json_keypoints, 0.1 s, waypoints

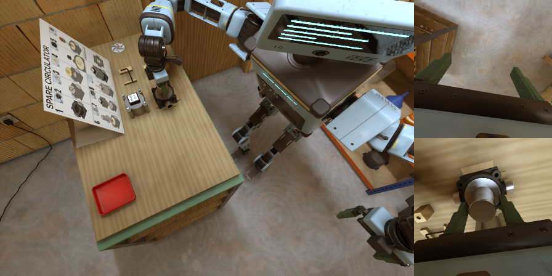R 447 -340 107, 0 0 -100, 20 98 0, 57. L 307 463 231, 0 0 -100, 0 100 0, 110. Base. Camera 646 215 838, -26 -32 -91, -81 59 3
{"right": {"points": [447.4, -340.5, 226.8, 439.5, -378.1, 106.8, 454.6, -302.8, 106.8]}, "left": {"points": [306.6, 463.1, 351.3, 306.8, 528.1, 231.3, 306.8, 398.1, 231.3]}, "base": [0.0, 0.0, 0.000]}

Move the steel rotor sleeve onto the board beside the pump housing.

{"right": {"points": [447.3, -341.1, 228.0, 441.5, -368.7, 107.8, 452.8, -312.0, 108.2]}, "left": {"points": [307.1, 463.0, 351.1, 307.2, 528.0, 231.1, 307.1, 398.0, 231.1]}, "base": [-0.2, -0.1, 0.000]}
